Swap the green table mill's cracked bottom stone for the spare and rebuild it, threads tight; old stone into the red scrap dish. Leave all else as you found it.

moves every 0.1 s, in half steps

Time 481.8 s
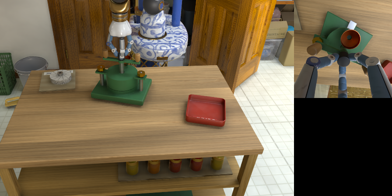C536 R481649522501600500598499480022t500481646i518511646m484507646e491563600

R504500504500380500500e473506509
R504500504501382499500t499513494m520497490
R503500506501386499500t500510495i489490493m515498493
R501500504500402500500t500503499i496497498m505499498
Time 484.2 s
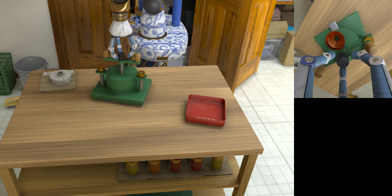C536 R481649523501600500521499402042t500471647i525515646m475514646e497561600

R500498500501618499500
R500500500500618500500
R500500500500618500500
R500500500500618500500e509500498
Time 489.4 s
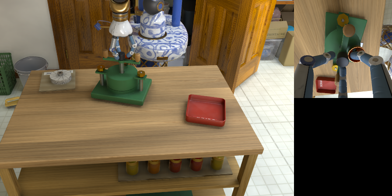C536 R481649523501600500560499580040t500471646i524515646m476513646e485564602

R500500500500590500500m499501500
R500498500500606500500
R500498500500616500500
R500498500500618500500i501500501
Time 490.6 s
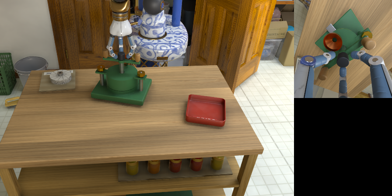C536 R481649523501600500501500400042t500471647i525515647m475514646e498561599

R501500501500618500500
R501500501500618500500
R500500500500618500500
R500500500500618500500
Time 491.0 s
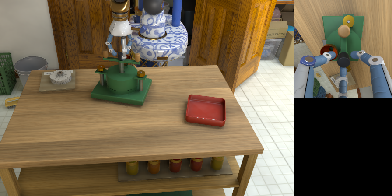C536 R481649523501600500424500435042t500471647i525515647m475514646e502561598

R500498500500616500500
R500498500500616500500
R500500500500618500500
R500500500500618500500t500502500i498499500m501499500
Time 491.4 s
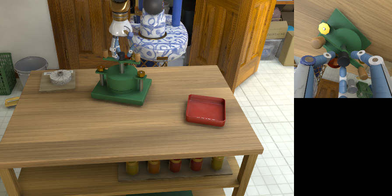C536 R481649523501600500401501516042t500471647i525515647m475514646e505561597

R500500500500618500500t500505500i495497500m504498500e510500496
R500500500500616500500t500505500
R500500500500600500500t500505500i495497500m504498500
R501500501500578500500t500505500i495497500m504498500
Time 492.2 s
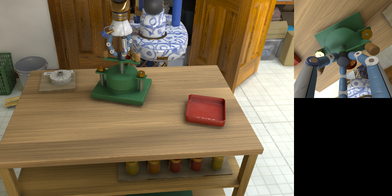C536 R481649523501600500464501593027t500478647i520511647m483510647e509561596

R501498501500496500500t500502499i496499499m501499499
R500498500500472500500t500507498i491495497m505497497
R500500500500440500500t500510496i487492495m509495495
R500500500500410500500t500511495i486491493m512494494
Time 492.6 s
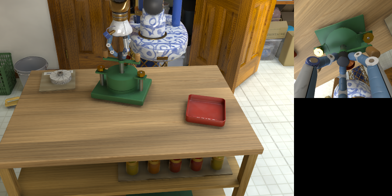C536 R481649523501600500444501583025t500480647i519511647m483509646e508561596

R501498501500392500500t500511495i486490493m513493493
R501498501500384500500t500512495i485489492m515493492
R500498500500382500500t500513494i483488490m516491491
R500498500500382500500i482487490m517491491
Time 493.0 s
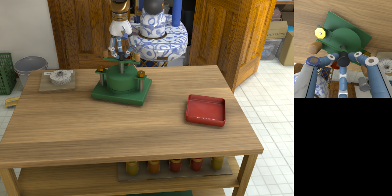C536 R481649523501600500401501516023t500481646i518511647m484510646e505561597

R500498500500382500500t500513494
R501498501500382500500
R503498500500382500500e477500507
R503498500500382500500
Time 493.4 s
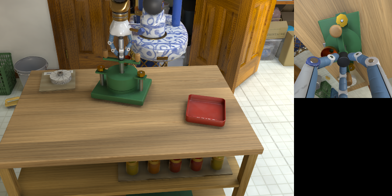C536 R481649523500600500425500434023t500481646i518511646m484510646e501561598

R501498501500382500500
R503498500501380499500
R503498500501380499500
R503498500500382500500i484487490m518492490
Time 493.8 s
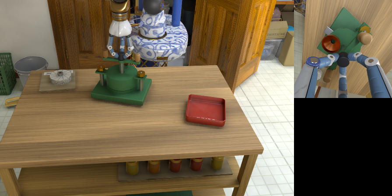C536 R481649523501600500502500400023t500481646i517511646m483509646e497561599

R501500501500382500500
R501500501500382500500
R503500500501380499500
R504500502501382499500
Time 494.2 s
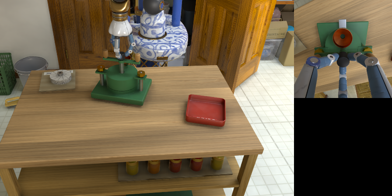C536 R481649523501600500578499437023t500481646i517510646m483509646e494562600

R503500503500382500500i485487491m519493490
R503500503500382500500e474506507
R501500501500382500500
R501500501500382500500
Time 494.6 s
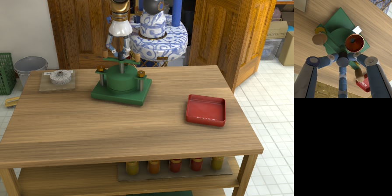C536 R481649523501600500598499519023t500480646i518509646m484509646e489563601

R501500501500384500500t500512495i487490493m516494492
R501500501503400500500t500505498i494496497m507497497
R500500503501422499500t500499500i499500500m499500500
R500500503500452500500i500501500m499501500
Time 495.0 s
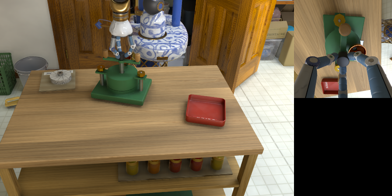C536 R481649523501600500560499580025t500479647i519510647m483509646e485564602

Rt500499500i501501500m498501500
Rt500499500i502501500m499502500
Rt500496500i504502500m496503500
Rt500493499i505503499m494504500
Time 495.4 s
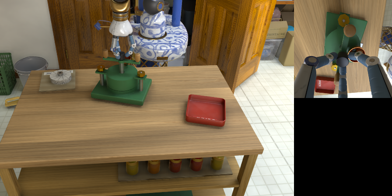C536 R481649523501600500554500584030t500476647i521511647m481511646e485564602

Ri504503500
R500500500500524500500t500497500
R500500500500558500500
R501500499500588500500
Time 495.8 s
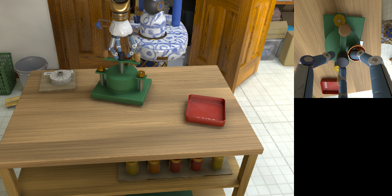C536 R481649523501600500569499572041t500471646i524514647m476514646e486564602

R500498500500606500500t500501500
R500498500500614500500
R500498500500616500500
R500498500499618501500
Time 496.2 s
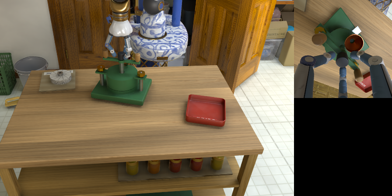C536 R481649523501600500600499499040t500471646i524514647m476514646e491563601

R500500500499620501500
R500500500500618500500
R500500500500618500500
R500498500500618500500
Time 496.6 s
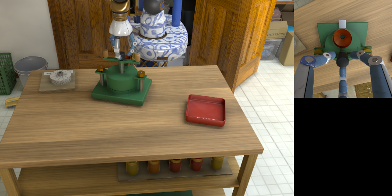C536 R481649523501600500563500422040t500471646i524514647m476514646e495562600

R500498500500618500500
R500500500500618500500e509498498
R500500500500618500500
R499500501500618500500
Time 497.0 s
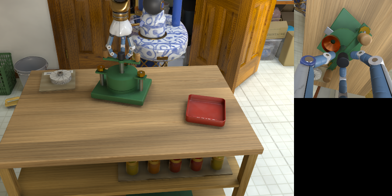C536 R481649523501600500481500402040t500471646i524514647m476514646e498561599

R500500500500616500500
R500500500500618500500
R499498501500620500500
R499498501500618500500
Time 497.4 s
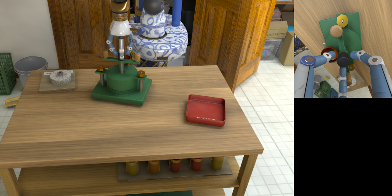C536 R481649523501600500413501451040t500471646i524514647m476514646e502561598

R500500500500618500500
R500500500500618500500
R500500500500618500500t500501500i499499500
R500500500500618500500t500505500i496497500m504498500
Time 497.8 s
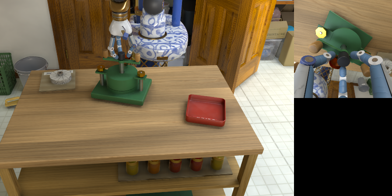C536 R481649523501600500406501535040t500472646i524514647m476514646e506561597

R500500500500618500500
R500500500501602501500t500505500i495497500
R501500501501580501500t500505500i495498500m504498500
R500500500500550500500t500505500i495498500
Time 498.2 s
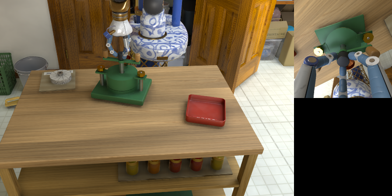C536 R481649523501600500455500589029t500478646i520511647m480512646e509561596

Rt500505500i499500499m504498500
Rt500499500i499500499m504498500
Rm504498500
Rm501499500
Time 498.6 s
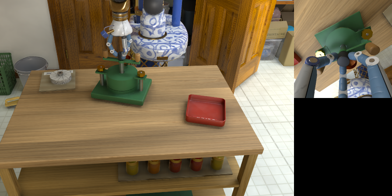C536 R481649523501600500463500593027t500478647i520511647m483510647e509561596

R500498500500476500500t500508498i492496497m506496497
R500498500500442500500t500515494i484491492m514492492
R500500500500412500500t500513495
R499498501499394501500t500513494i484489491m516492491
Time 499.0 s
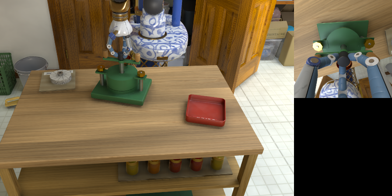C536 R481649523501600500424500565022t500481646i517512646m483508646e508561596

R499498501499386501500t500514493i482487489m519492489
R500498500500382500500t500516492i480486488m521491488
R500498500500382500500t500518491i478485486m523490486e477500507
R500498500500382500500i477484485
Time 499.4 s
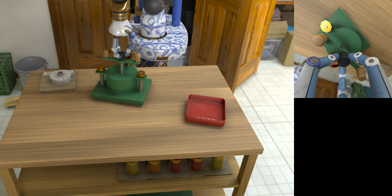C536 R481649523500600500401500485022t500482646i517512646m484508646e504561598

R501498499500382500500m524490486
R501498499500382500500
R501498499500382500500
R501498499500382500500
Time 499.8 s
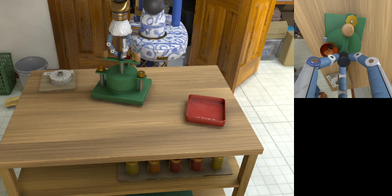C536 R481649523500600500448500415022t500482646i517512646m484508646e501561599

R503498497501382499500
R504498499501380499500
R504498499500382500500
R504498499500382500500i478483485m525491485
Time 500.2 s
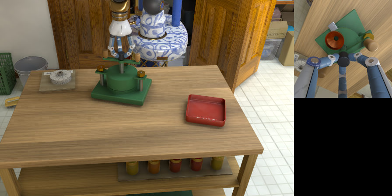C536 R481649523500600500532500405022t500482646i517512646m483508646e497561600

R506498500500382500500e476504506
R504498502501380499500
R504498502501382499500m525492486
R506500503500382500500
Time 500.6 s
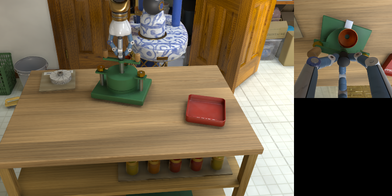C536 R481649522501600500593499463022t500482646i517511646m484508646e492562600

R506500503500382500500
R504500504501382499500
R504500504501382499500i479483486m525493486
R503500506501382499500
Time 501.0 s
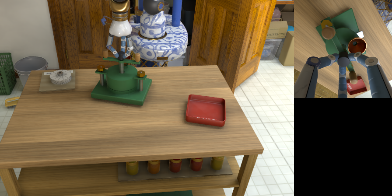C536 R481649522501600500588499547022t500482646i517511646m484508646e488563601

R501500504500396500500
R501500504500420500500
R501496504500452500500
R500494503503480500500i476486485m523493487
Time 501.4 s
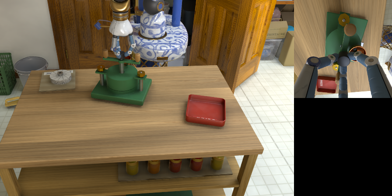C536 R482648522501600499554500584021t500482646i519509647m486509645e485564602

R498494504
R498496504
hold
hold
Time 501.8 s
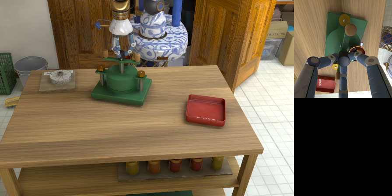C536 R482647522501600500553500585022t500482646i519510647m486509645e485564602

R500496503m522492488
R499490501
R499476501i475487485
R496464504500502500500
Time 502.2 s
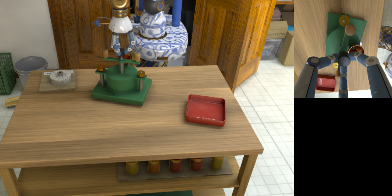C536 R481644522501600500554499584022t500482646i519510647m486510645e485564602

R475454512500508500500
R451452520500518500500
R422460533500532500500i474486484m521490487
R402474541500542500500
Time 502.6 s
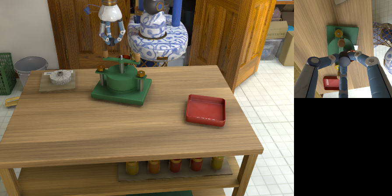C536 R468635528501600499567500574021t500483646i519511647m486510645e485562607

R396504543501546499500e471504521
R398534542503548500500
R413566536501546501500
R432588529500546503500
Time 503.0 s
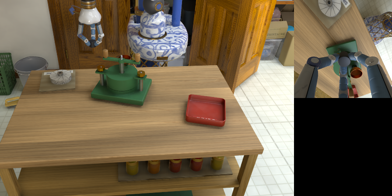C536 R448645535501600500588499547021t500483646i519511647m486510645e479564609

R449604522499548501500
R464612514500546500500i474487484m521491488
R476616509500546500500
R484618506500546503500
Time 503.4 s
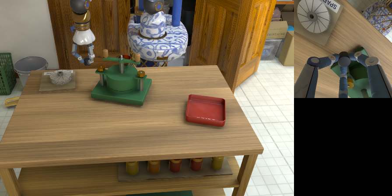C536 R441669538502600500599498514021t500483646i519511647m486510645e472569606

R493612504500536503500
R497602503499526501500
R500578500499514501500
R500550500
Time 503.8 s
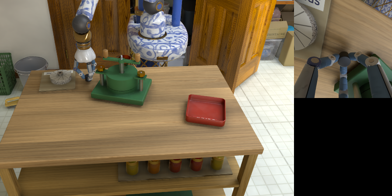C536 R440689539501600500600499497021t500483646i519511647m486510645e467576599

R501528499500500500500i473487483
R500514500
hold
hold
R500500500
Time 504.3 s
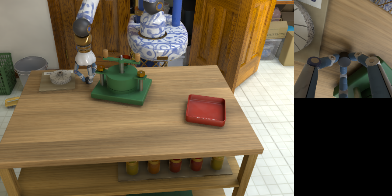C536 R440691539501600500600499497021t500483646i519511646m486510645e466578598

hold
hold
hold
R500500500
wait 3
R500502500t500512495i480491490m515493493
R500504500500498500500t500503499i494497498m505498498
R500506500500496500500t500499500i501500500m499500500
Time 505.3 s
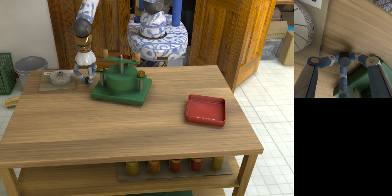C536 R440691539501600500600499498023t500482646i519512646m485510646e466578598

Rt500499500i501500500m499501500
R500504500500498500500t500498500i501501500m499501500
R500500500500496500500t500498500i501501500m499501500
Rt500493500i505503500m494504500
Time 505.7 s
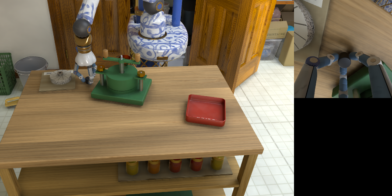C536 R440692539501600500600499500028t500480646i521513647m483511646e466579598

R500494500500498500500t500491500i507503499m492504500
R500472500i505502500
R500448500500504500500t500497500i501500500
R501426501500528500500t500495501i503501501m495502501
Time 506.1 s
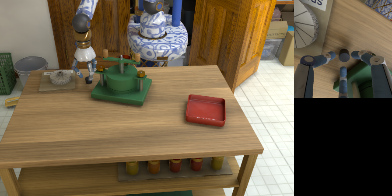C536 R440684539501600500600499497042t500472646i526515646m476515646e468576600

R503408500500556500500i502501500
R507398496500586500500t500496500
R510394496500608500500m498501500
R517392492500618500500
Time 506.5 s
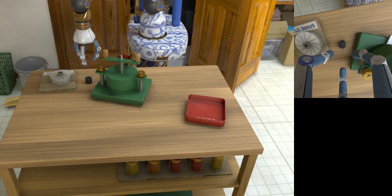C536 R442662538501600499576499436049t500467646i528516646m472516647e478567603

R524394491501618499500
R535398487501618499500
R545406484501618499500
R562418476500620500500
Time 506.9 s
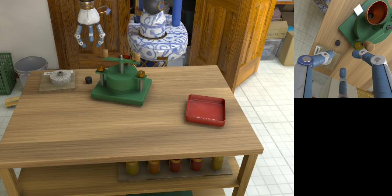C536 R450641535501600500499500400050t500467646i528516646m471516647e489561605

R576436468500620500500
R589464464501618499500
R595492462501618499500
R592518465500612500500
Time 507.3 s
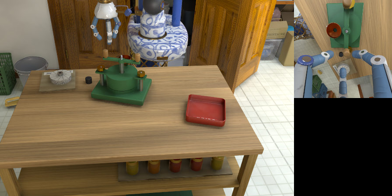C536 R470635528501600500423501436050t500467646i528516646m471516647e499559603

R582534468500598500500
R560538477499564499500
R536534486499530499500
R516520494
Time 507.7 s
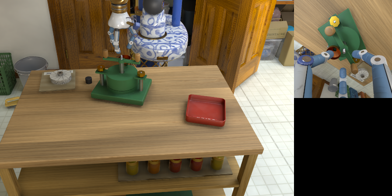C536 R481642524501600500404501471050t500467646i528516646m471516647e504560600

R506508497500502500500
hold
hold
R497516500
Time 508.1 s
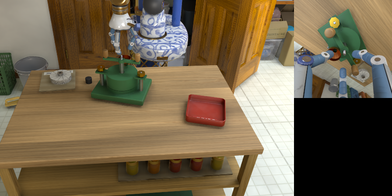C536 R481643524501600500404501472050t500467646i528516646m471517647e504560600

R497534500500498500500
R497548500500496500500
R500550500500496500500
R501538501500496500500
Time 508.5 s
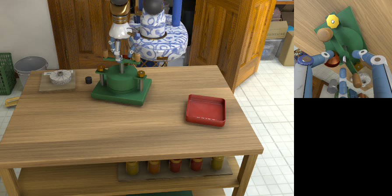C536 R481653524501600501405501470050t500467646i528516646m471516647e503561597

R500522500t500502500i498499500m502499500
Rt500508500i493496500m507496500
R500502500t500511500i490494500m510494500
R500498500500502500500t500511500i490494500m511494500
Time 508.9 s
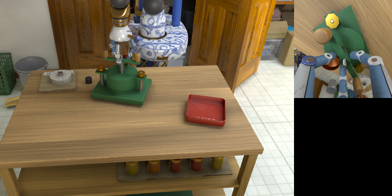C536 R481655524501600500405501469034t500476646i522513647m478513647e503562596

Rt500511500i490494500m510494500
R500500500500502500500t500503498i494497497m505497497
R500500500500504500500t500507496i486492492m511495493
Rt500512492i479487486m517493489
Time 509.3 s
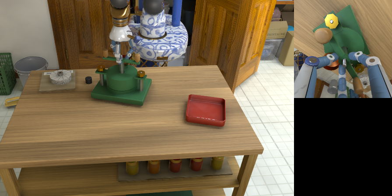C536 R481655524501600501404501471024t500481645i520512647m483507645e503562596

R500500500500502500500t500512494m516495492
Rt500512495i478487488m517497494
Ri479487489
Ri480487489m517498493
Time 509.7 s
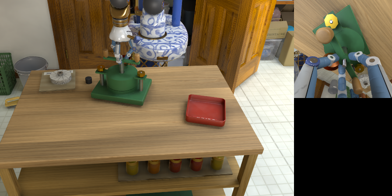C536 R481655524501600501404501472022t500483644i520511646m484506645e503562596

Ri479486488
R500496500
R500486500
R500472500m517499492
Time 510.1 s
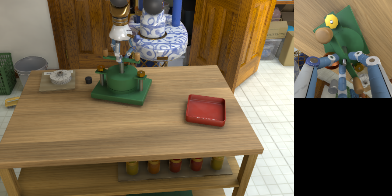C536 R481653524501600500404501472022t500483645i520511647m485506645e503562597

R499452501
R501440499
R518454481500492500500
R539478462500478500500m516500493e498510483
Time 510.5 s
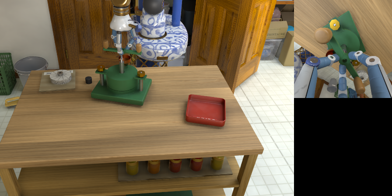C536 R484643521501600500406501467022t500483645i521511647m486507645e504560598

R556506440500458500500
R568526427500440500500
R574548424500430500500
R570564428499426499500
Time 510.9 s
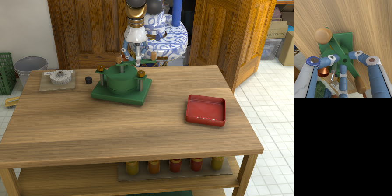C536 R499650506501600501429501430022t500483644i521511647m486508645e505568587

R562580438499426499500t501509496i477487486
R553592446497426500500
R543604455497426500500
R531610466497428500500
